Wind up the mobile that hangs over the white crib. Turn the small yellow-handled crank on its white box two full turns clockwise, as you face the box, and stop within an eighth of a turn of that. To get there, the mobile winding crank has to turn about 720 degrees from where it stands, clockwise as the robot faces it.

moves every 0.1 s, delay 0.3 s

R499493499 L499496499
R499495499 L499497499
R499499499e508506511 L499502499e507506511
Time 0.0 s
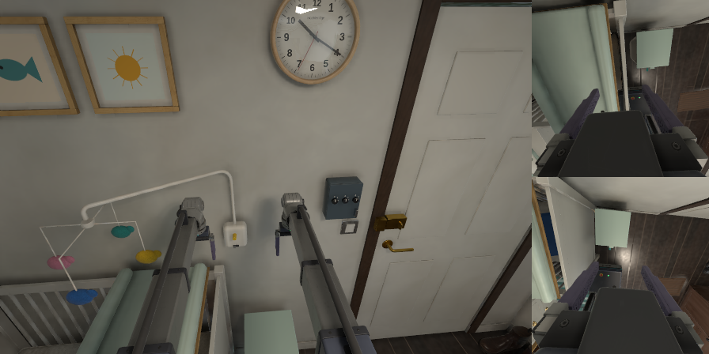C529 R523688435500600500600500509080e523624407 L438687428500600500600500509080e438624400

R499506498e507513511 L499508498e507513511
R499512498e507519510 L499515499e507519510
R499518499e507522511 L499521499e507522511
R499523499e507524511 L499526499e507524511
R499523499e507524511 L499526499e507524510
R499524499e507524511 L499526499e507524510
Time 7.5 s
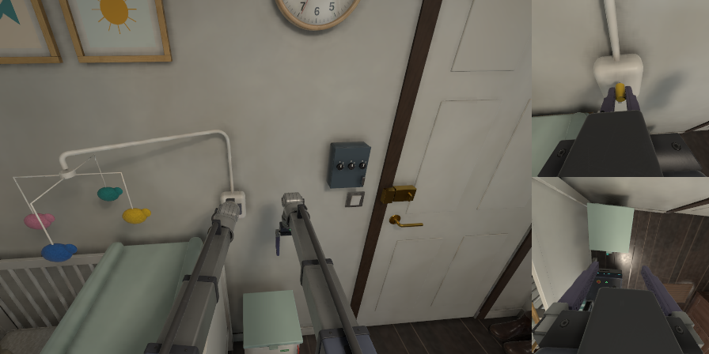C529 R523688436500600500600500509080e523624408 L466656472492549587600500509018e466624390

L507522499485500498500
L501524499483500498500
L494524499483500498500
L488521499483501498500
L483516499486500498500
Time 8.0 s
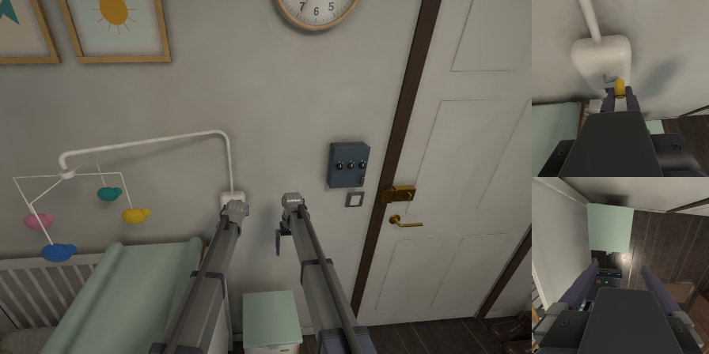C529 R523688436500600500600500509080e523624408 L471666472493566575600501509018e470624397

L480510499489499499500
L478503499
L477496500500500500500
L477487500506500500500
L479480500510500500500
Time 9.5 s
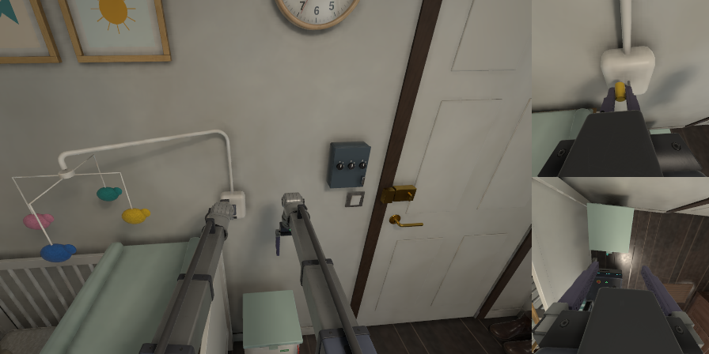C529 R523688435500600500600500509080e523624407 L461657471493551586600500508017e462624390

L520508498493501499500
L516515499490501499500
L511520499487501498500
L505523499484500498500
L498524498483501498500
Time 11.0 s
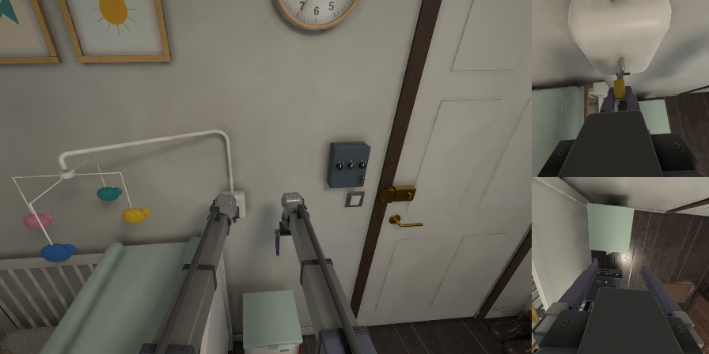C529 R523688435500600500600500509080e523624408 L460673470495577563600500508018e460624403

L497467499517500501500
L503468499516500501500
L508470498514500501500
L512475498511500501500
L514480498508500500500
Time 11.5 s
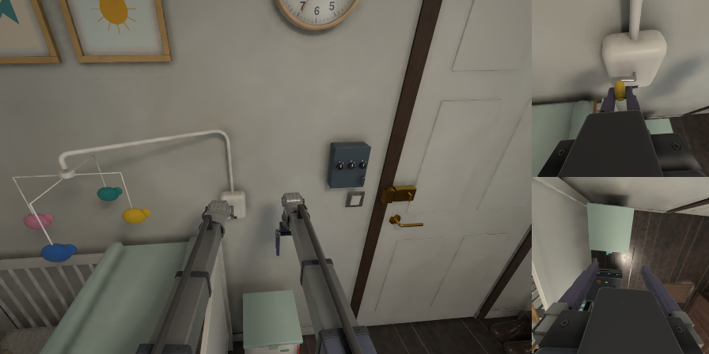C529 R523688435500600500600500509080e523624408 L457662471493559581600500508018e458624393

L513485498505501500500
L510490498
L506492497
hold
hold
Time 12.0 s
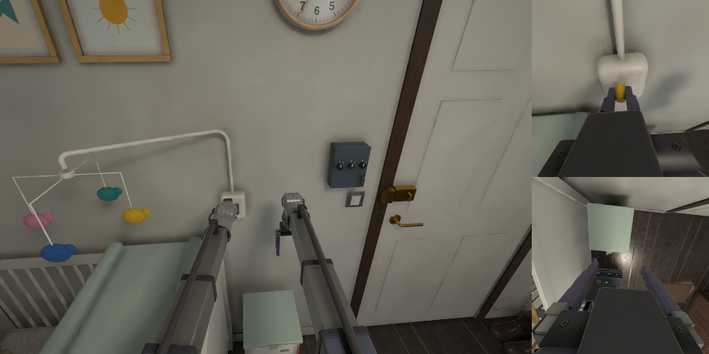C529 R523688435500600500600500509080e523624407 L463656472493549587600500508018e464624389

hold
L501494496500500499540
L501495495500500499540
L501495494500500499540
L501495493500501500540
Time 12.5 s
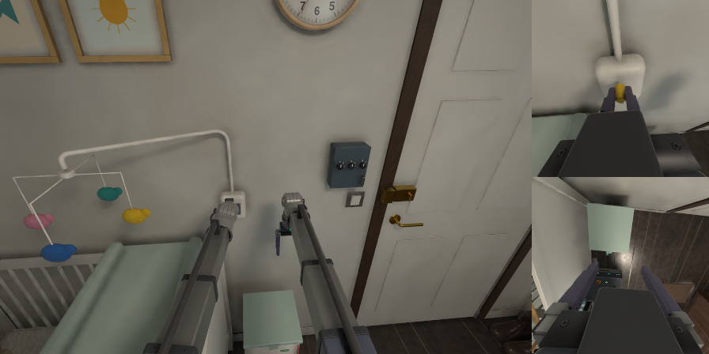C529 R523688435500600500600500509080e523624407 L464655472493548587600500508017e464624389

L500494493500501500540
L499495493500500500540
L499496485500500500540
L501496475
L502495465
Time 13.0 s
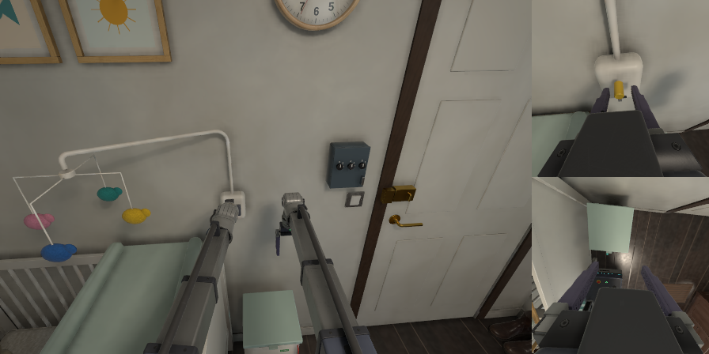C529 R523688435500600500600500509080e523624408 L464655470493548587600500508049e464624387

L502496460
L501496460
L501496466
L501496476
L500497485
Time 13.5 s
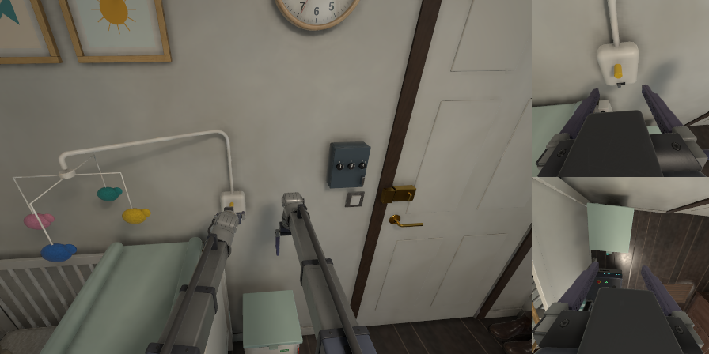C529 R523688435500600500600500509080e523624408 L465655454493548587600500508080e465624372

L500497493
L499497497
hold
hold
hold
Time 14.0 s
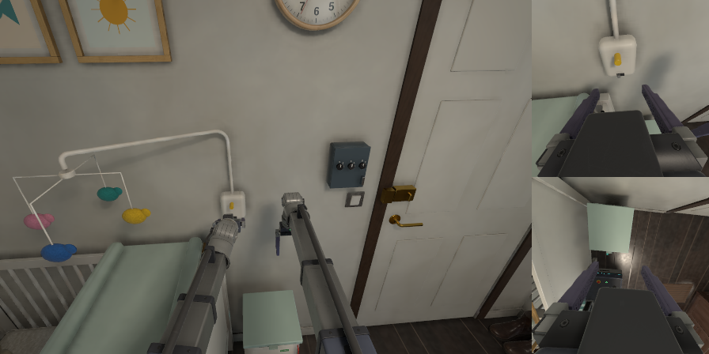C529 R523688436500600500600500509080e523624408 L466655447493548587600500508080e466624365

hold
hold
hold
hold
hold
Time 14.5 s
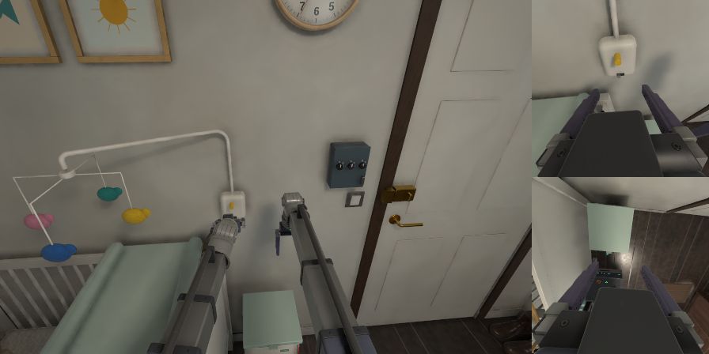C529 R523688435500600500600500509080e523624408 L466655447493549587600500508080e466624365

hold
hold
hold
hold
hold
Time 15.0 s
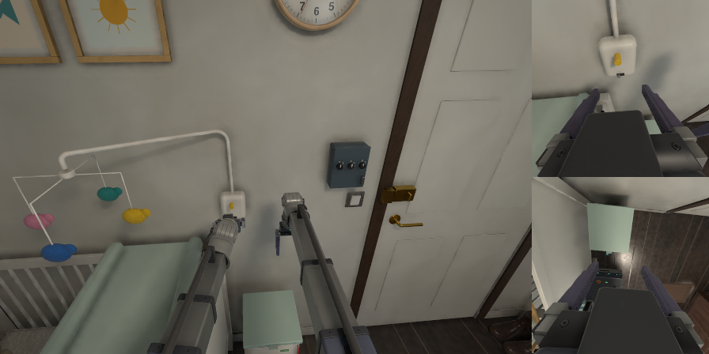C529 R523688435500600500600500509080e523624408 L466655447493549587600500508080e466624365

done
